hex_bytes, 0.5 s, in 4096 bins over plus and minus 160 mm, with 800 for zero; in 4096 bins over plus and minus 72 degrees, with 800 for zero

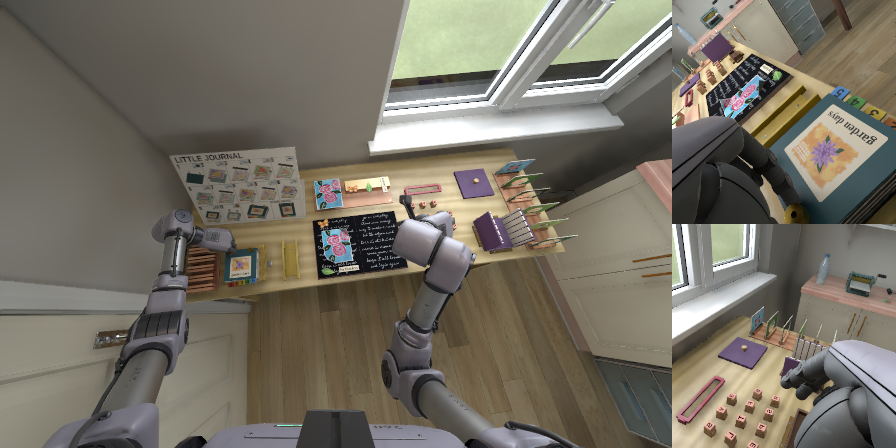R 234 571 237, -7 90 42, 98 0 17, 96, tips 15 -12 123, 26 105 124, 5 106 125, -16 106 122, -40 102 103. L -404 835 221, 0 100 1, -100 0 1, 4, tips 14 -32 124, 21 -58 124, 5 -44 63, -12 -42 56, -28 -40 51. Base. Camera 1722, 0 93 37, 100 0 0

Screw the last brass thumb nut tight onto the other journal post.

8008008008008008000008008008008008008008008008008008008008008008008117EA7FC8037FDC51FFF800800800800800800800800800800800800800800800800800800
